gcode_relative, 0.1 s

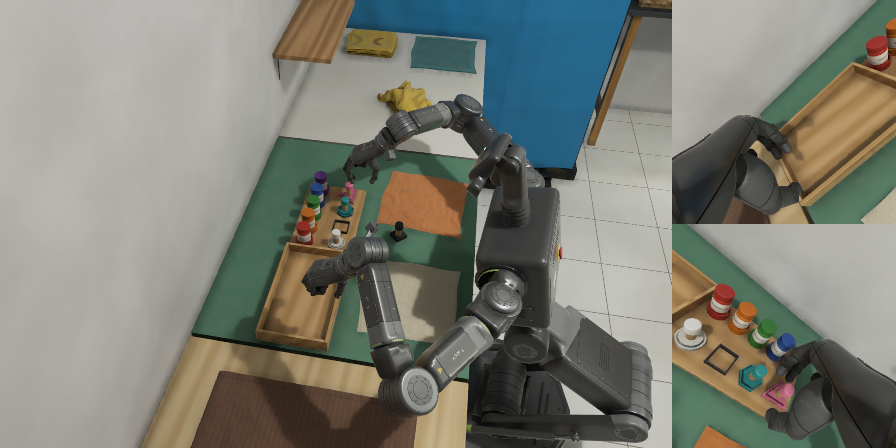R 542 -172 140, 0 0 -100, 99 17 0, 42, tips 15 18 124, 24 75 126, 7 75 125, -10 41 66, -22 39 60. L 480 288 171, 0 0 -100, -100 0 0, 38, tips 15 -21 124, 24 -73 125, 6 -74 125, -10 -41 66, -22 -39 59. Base. Camera 130 1138 1327, 25 -66 -71, -94 -35 -1

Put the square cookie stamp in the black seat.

T1 G91 G1 X0.0 Y1.0 Z0.1 A0.0 B0.0 C0.0 S42.2
T2 G91 G1 X0.1 Y1.0 Z-0.3 A0.0 B0.0 C0.0 S37.5
M100 (base) -23.7 13.0 1.4
